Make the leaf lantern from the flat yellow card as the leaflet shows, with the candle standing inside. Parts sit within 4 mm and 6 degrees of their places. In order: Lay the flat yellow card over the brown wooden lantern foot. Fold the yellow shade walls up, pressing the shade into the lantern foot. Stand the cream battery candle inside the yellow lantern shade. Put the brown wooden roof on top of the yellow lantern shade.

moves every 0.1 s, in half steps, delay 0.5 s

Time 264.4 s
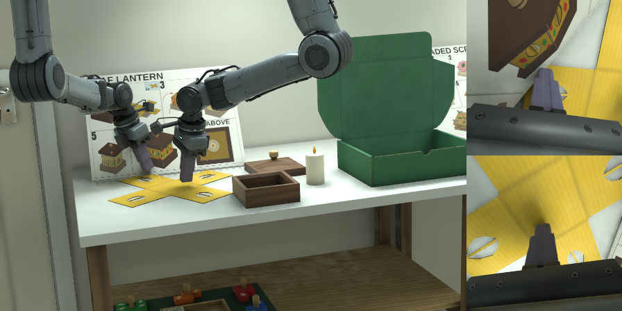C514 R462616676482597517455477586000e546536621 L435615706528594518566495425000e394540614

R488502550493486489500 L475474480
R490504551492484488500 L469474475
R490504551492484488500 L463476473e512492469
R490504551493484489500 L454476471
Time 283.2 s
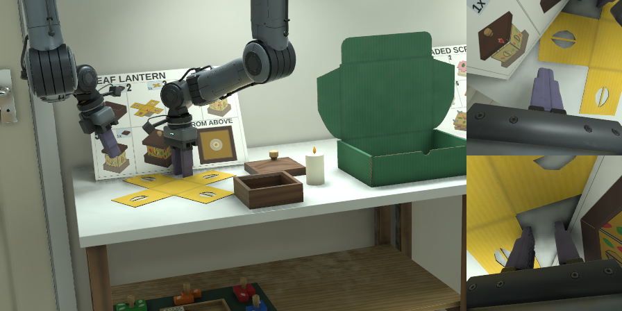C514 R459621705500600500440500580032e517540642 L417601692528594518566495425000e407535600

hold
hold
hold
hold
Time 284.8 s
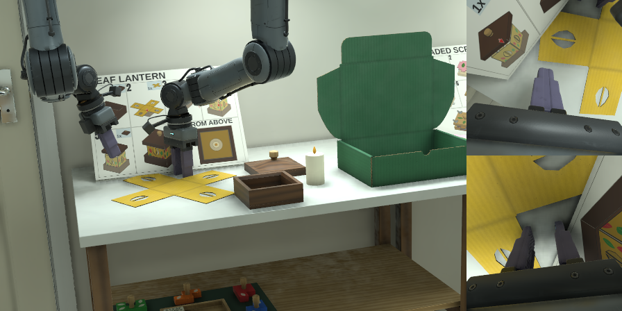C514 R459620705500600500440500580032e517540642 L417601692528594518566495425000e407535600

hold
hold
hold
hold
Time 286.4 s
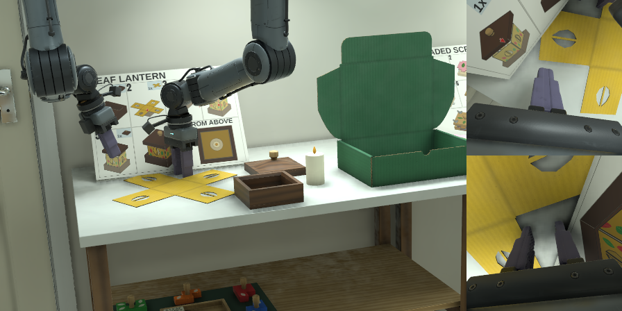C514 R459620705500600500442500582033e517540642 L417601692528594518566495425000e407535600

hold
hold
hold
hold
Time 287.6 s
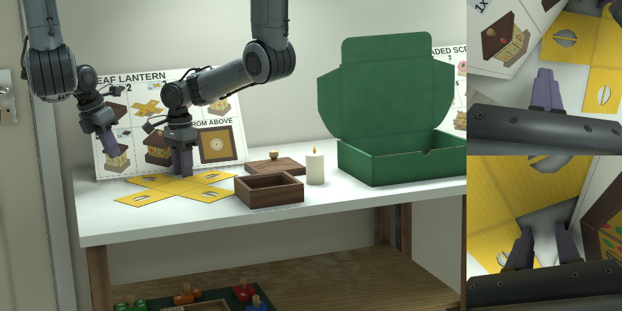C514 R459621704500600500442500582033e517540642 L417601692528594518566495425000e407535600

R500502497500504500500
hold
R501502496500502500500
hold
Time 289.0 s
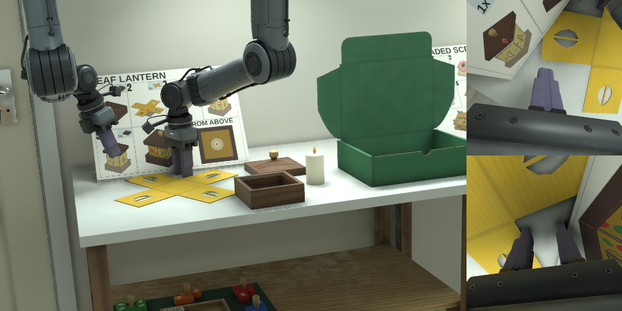C514 R459620704500600500446500584035e517540641 L417601692528594518566495425000e407535600

hold
hold
hold
hold
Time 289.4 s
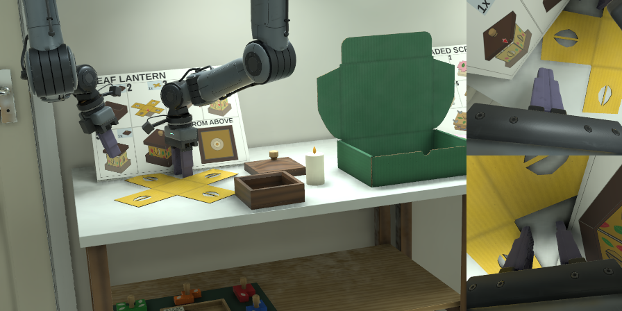C514 R459620704500600500446500584035e517540641 L417601692528594518566495425000e407535600

R500502497500502500500
R501502496500504500500
R501502496500504500500
hold
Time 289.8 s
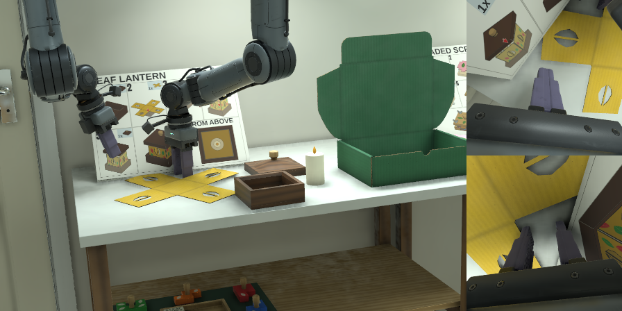C514 R459620704500600500445500584035e517540641 L417601692528594518566495425000e407535600

R500502497498502499500
hold
R500502497
hold
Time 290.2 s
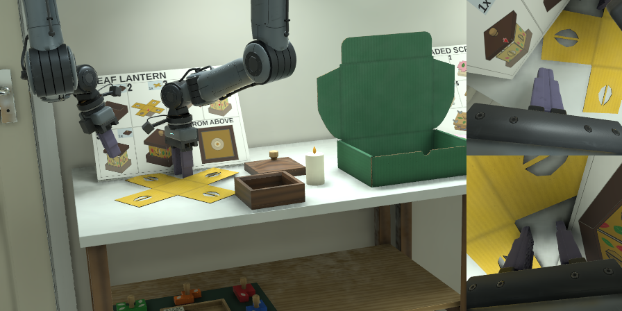C514 R459620704500600500447500585036e517540641 L417601692528594518566495425000e407535600

R500502497
hold
hold
hold
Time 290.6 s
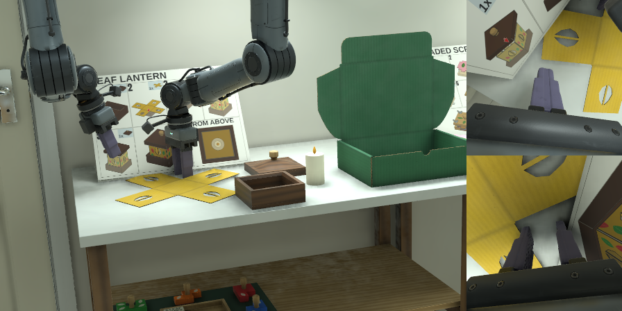C514 R459620704500600500448500586036e517540641 L417601692528594518566495425000e407535600

hold
hold
hold
hold
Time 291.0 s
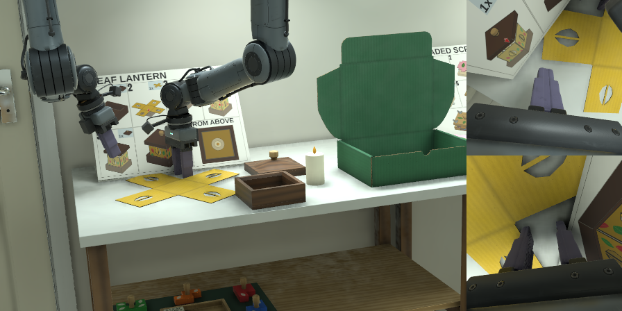C514 R459620704500600500448500586036e517540641 L417601692528594518566495425000e407535600

hold
hold
hold
R500502500500500500504
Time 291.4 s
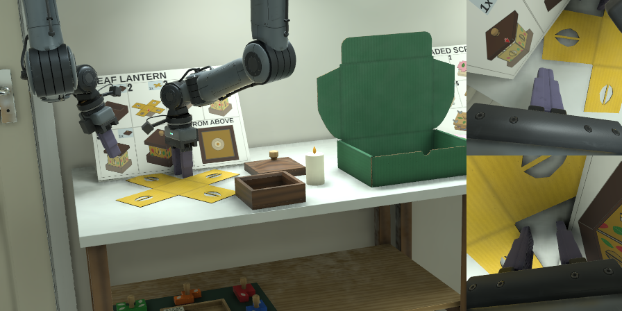C514 R459620704500600500448500586036e517540641 L417601692528594518566495425000e407535600

R501502498500502500500
R501502498500504500500
R500502497500506500500
hold
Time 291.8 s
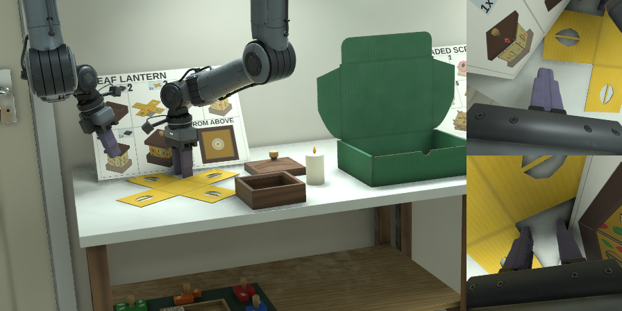C514 R459620704500600500448500586036e517540641 L417601692528594518566495425000e407535600

R500502497
hold
hold
hold
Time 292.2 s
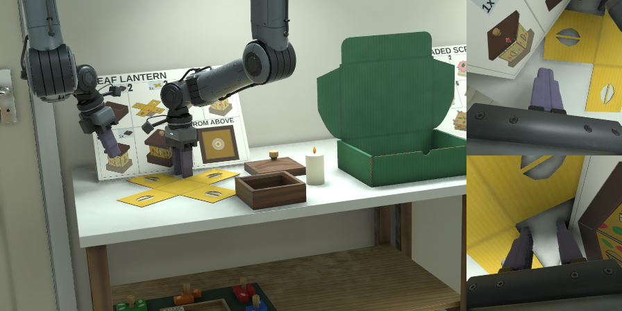C514 R459620704500600500451500587038e517540640 L417601692528594518566495425000e407535600

hold
hold
hold
hold
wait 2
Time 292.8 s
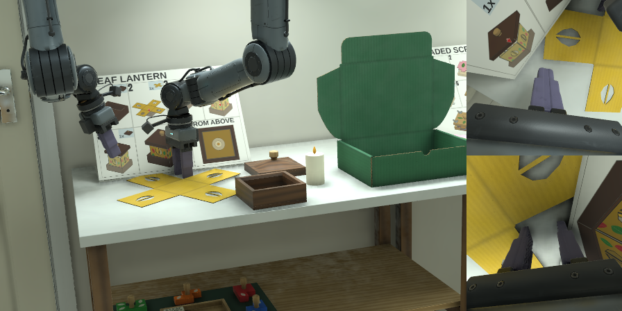C514 R459620704500600500451500587038e517540640 L417601692528594518566495425000e407535600

hold
hold
hold
hold
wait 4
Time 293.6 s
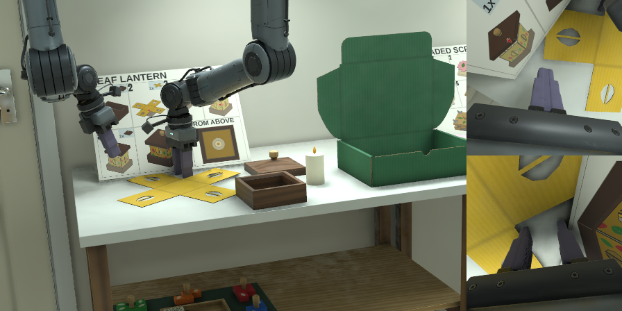C514 R459620704500600500451500587039e517540640 L417601692528594518566495425000e407535600

hold
hold
hold
hold
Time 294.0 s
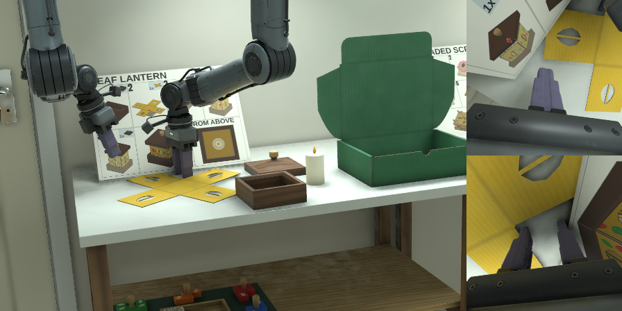C514 R459620704500600500451500587039e517540640 L417601692528594518566495425000e407535600

hold
hold
hold
hold
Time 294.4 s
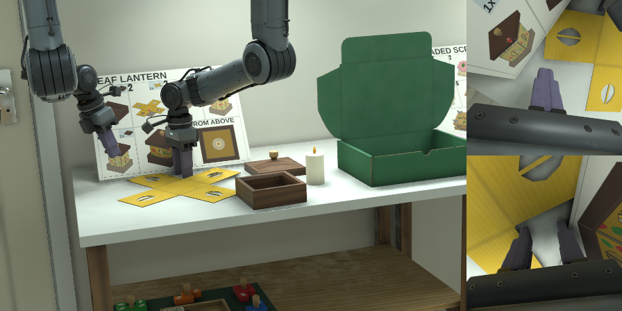C514 R459621704500600500451500587039e517540640 L417601692528594518566495425000e407535600

hold
hold
hold
hold
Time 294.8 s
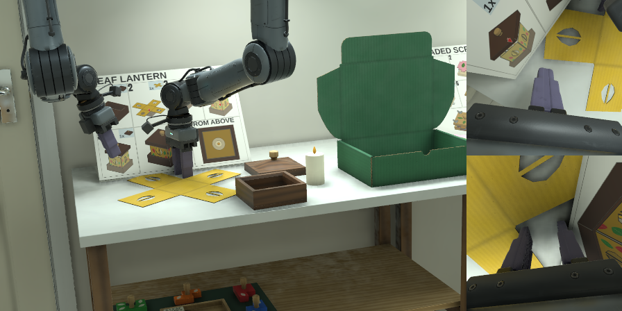C514 R459621704500600500451500587039e517540640 L417601692528594518566495425000e407535600

hold
hold
hold
hold
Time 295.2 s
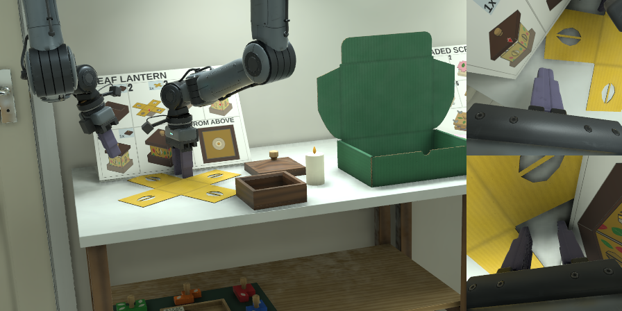C514 R459621704500600500451500587039e517540640 L417601692528594518566495425000e407535600

hold
hold
hold
hold
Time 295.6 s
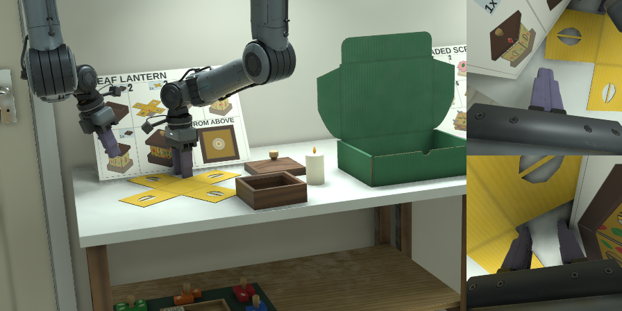C514 R459620703500600500451500587039e517540640 L417601692528594518566495425000e407535600

hold
R500502500500502500504
hold
R501502498500504500500
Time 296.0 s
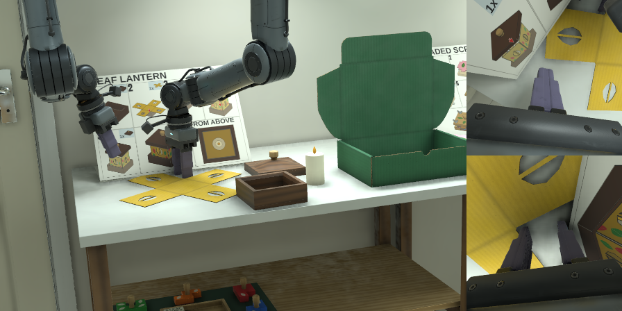C514 R459621703500600500451500587040e517540640 L417601692528594518566495425000e407535600

R501502498500504500500
hold
hold
R501502496500500500500
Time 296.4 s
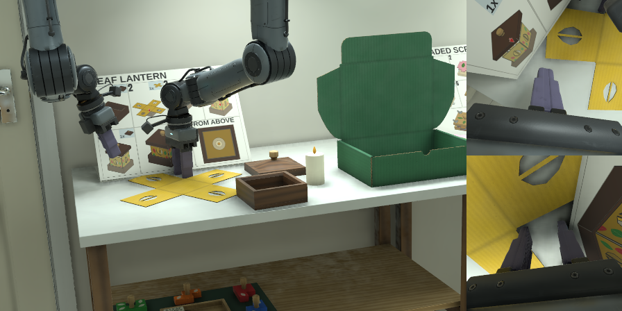C514 R459621703500600500452500588040e517540640 L417601692528594518566495425000e407535600

hold
hold
hold
hold
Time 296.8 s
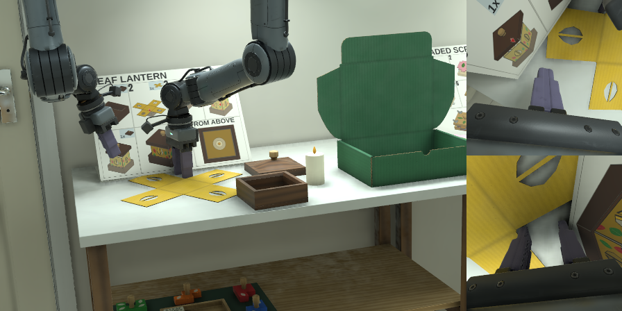C514 R459620703500600500454500589042e517540640 L417601692528594518566495425000e407535600

hold
hold
R501502498
hold
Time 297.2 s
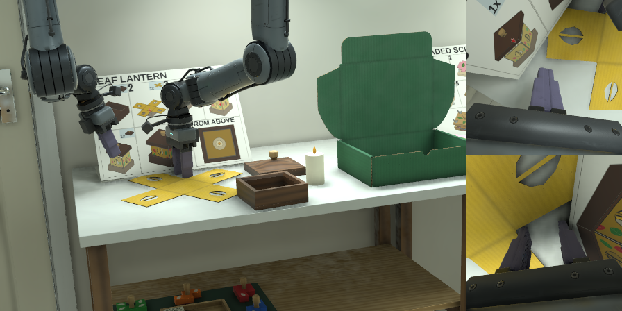C514 R459620703500600500454500589042e517540639 L417601692528594518566495425000e407535600

hold
hold
hold
hold
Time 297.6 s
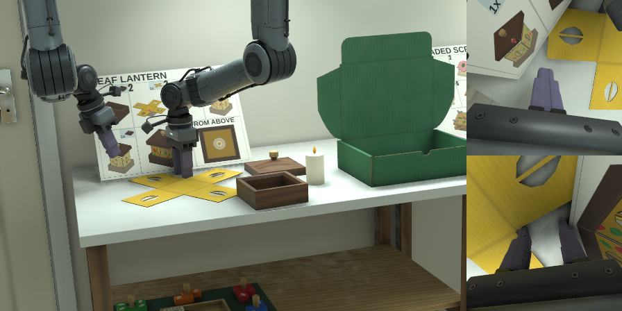C514 R459620703500600500454500589042e517540639 L417601692528594518566495425000e407535600

hold
R501502498500502500504
R501502496
R501502496500504500500
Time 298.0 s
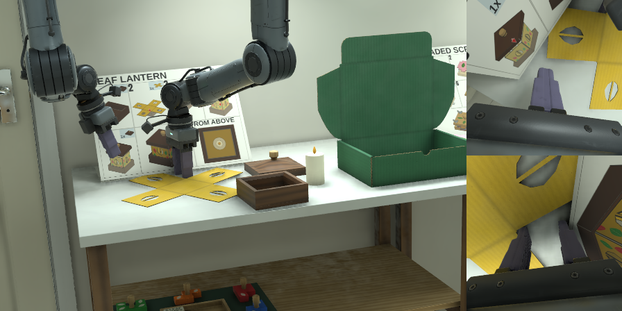C514 R459620703500600500454500589042e517540639 L417601692528594518566495425000e407535600

R501502496500504500500
R501502496498504499500
hold
hold
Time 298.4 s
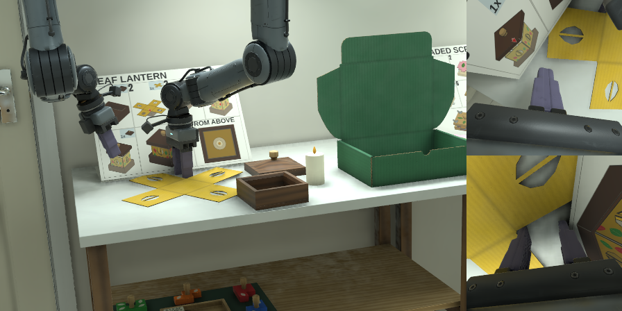C514 R459620703500600500455500589042e517540639 L417601692528594518566495425000e407535600

R500502497500500500500
hold
hold
hold
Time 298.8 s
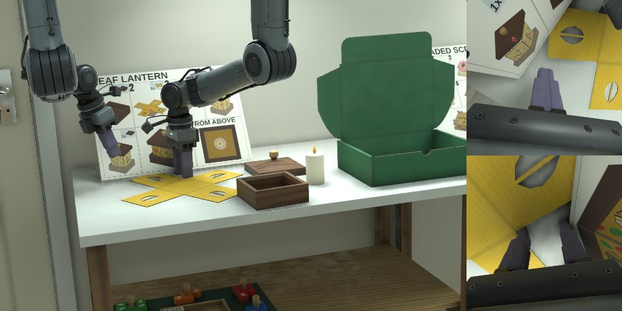C514 R459620703500600500457500590044e517540639 L417601692528594518566495425000e407535600

hold
R500502497
hold
hold
hold
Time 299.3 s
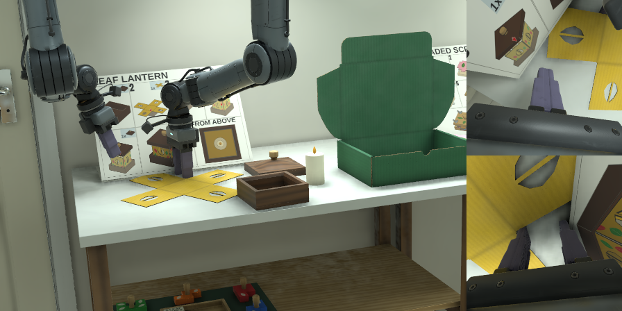C514 R459620703500600500457500590044e517540639 L417601692528594518566495425000e407535600

hold
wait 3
R500502497500502500500
hold
R501502496500504500500
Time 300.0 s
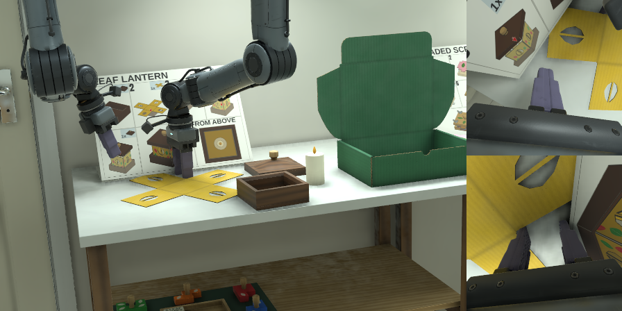C514 R459620703500600500457500590044e517540639 L417601692528594518566495425000e407535600

R501502496500504500500
R501502496500504500500
hold
hold
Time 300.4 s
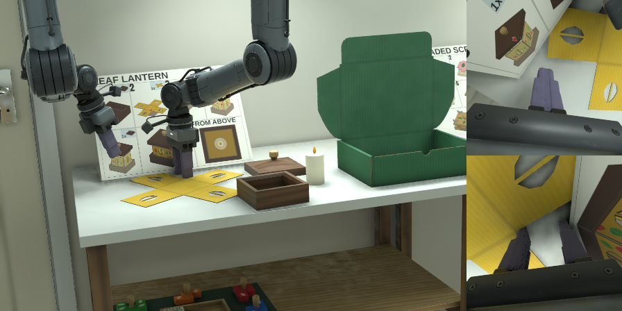C514 R459620703500600500458500591045e517540639 L417601692528594518566495425000e407535600

hold
hold
hold
hold
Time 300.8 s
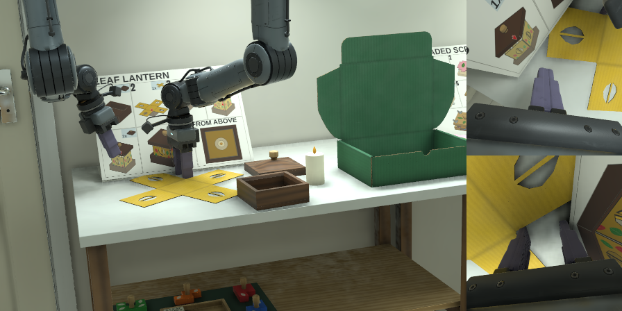C514 R460620702500600500460500592045e517541638 L417601692528594518566495425000e407535600

hold
hold
hold
hold
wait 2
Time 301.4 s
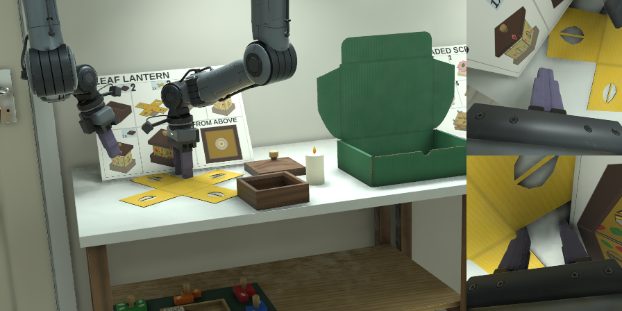C514 R460620702500600500460500592045e517541638 L417601692528594518566495425000e407535600

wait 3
R500502497500502500505
hold
R500502497500504500500
R500502497500506500500
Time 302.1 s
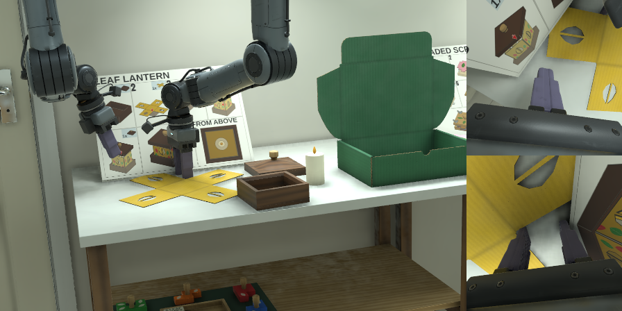C514 R460620702500600500460500592045e517541638 L417601692528594518566495425000e407535600

hold
hold
R498502496
R498502496500502500500
